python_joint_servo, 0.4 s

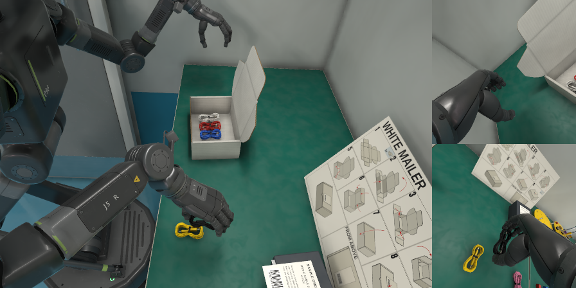R joints 76 74 -83 123 46 -71 70, 442 -334 917, 0 -2 -100, 97 -24 0, 66, tips 16 6 125, 21 87 125, 4 88 125, -13 82 122, -28 84 109. L joints 42 24 6 103 35 -98 -9, 549 319 1016, 17 -4 -99, -95 24 -17, 62, tips 15 -8 125, 21 -85 125, 4 -85 125, -13 -86 121, -28 -88 109. Torso joints 292. Base. Camera 396 -690 1533, 12 69 -71, 99 -13 4
right.servo_j([1.323, 1.300, -1.453, 2.155, 0.801, -1.233, 1.230])
right.gripper.move(0.066)
right.move_thumb(0.016, 0.006, 0.125)
right.move_index(0.021, 0.087, 0.125)
right.move_middle(0.004, 0.088, 0.125)
right.move_ring(-0.013, 0.082, 0.122)
right.move_little(-0.028, 0.084, 0.109)
left.servo_j([0.739, 0.415, 0.109, 1.795, 0.607, -1.713, -0.154])
left.gripper.move(0.062)
left.move_thumb(0.015, -0.008, 0.125)
left.move_index(0.021, -0.085, 0.125)
left.move_middle(0.004, -0.085, 0.125)
left.move_ring(-0.013, -0.086, 0.121)
left.move_little(-0.028, -0.088, 0.109)
torso.move(0.292)
base.move(0.000, 0.000, 0.000)

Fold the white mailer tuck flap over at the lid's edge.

right.servo_j([1.399, 0.905, -1.439, 2.141, 0.796, -1.515, 1.358])
right.gripper.move(0.051)
right.move_thumb(0.016, 0.017, 0.124)
right.move_index(0.021, 0.080, 0.125)
right.move_middle(0.004, 0.084, 0.125)
right.move_ring(-0.013, 0.081, 0.122)
left.servo_j([0.740, 0.415, 0.109, 1.795, 0.608, -1.714, -0.154])
left.move_index(0.021, -0.086, 0.125)
left.move_middle(0.004, -0.086, 0.125)
left.move_little(-0.028, -0.087, 0.109)
